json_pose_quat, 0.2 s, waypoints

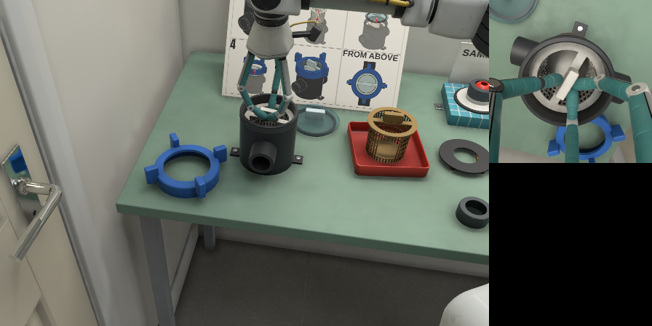R 696 4 918, 0 -2 -100, -75 66 -2, 10, tips 0 -17 199, 6 6 197, -6 6 197. Camera -50 334 1518, 70 -26 -67, -34 -94 1
{"arm": {"position": [0.696, 0.004, 0.918], "rotation": [0.004, 0.410, -0.912, 0.010], "gripper": 0.010, "thumb": [0.000, -0.017, 0.199], "index": [0.006, 0.006, 0.197], "middle": [-0.006, 0.006, 0.197]}}

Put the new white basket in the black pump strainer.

{"arm": {"position": [0.697, 0.004, 0.921], "gripper": 0.012, "thumb": [0.000, -0.019, 0.199], "index": [0.008, 0.007, 0.197], "middle": [-0.008, 0.007, 0.197]}}
